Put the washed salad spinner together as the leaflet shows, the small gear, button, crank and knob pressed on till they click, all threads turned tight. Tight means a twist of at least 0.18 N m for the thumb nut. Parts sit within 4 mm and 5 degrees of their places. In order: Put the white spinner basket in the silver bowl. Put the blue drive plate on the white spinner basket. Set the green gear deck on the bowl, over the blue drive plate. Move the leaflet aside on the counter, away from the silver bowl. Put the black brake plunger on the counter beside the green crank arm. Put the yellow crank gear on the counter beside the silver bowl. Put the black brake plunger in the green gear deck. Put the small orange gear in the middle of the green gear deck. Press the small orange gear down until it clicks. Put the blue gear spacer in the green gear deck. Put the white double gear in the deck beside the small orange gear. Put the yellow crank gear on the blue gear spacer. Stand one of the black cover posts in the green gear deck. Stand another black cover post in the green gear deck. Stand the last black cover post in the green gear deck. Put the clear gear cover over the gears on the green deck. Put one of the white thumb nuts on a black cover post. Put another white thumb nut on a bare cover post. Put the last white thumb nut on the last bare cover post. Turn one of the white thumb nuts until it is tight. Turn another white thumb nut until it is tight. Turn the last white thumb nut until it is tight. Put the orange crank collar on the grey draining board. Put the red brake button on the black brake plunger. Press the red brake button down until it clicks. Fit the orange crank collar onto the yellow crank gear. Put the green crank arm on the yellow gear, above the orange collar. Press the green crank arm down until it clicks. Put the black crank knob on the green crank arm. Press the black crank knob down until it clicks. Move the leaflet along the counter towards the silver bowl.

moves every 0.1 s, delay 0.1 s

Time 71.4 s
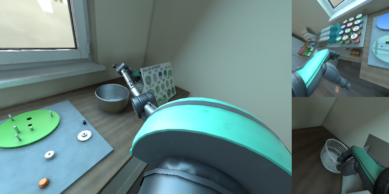C532 R493594451519594529553466577000t515539623i524551625m505552624r491540563l479540556e510565342 L385562165500600500600500508096t515512623i521394624m504394625r487393622l472396602e452568117 E435528

R500488500i494479489r500500497l500500498
R501485500
R501483499r499500497l500501498
R500482499
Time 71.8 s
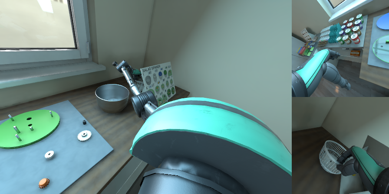C532 R493590451519594529553466577000t515540623i523551625m507553625r491540560l479540554e510564342 L385562165500600500600500508096t515512623i521394624m504394625r487393622l472396602e453568117 E435528

R500488500r500501498l500501498
R500494500
hold
Rr499501499l500501499
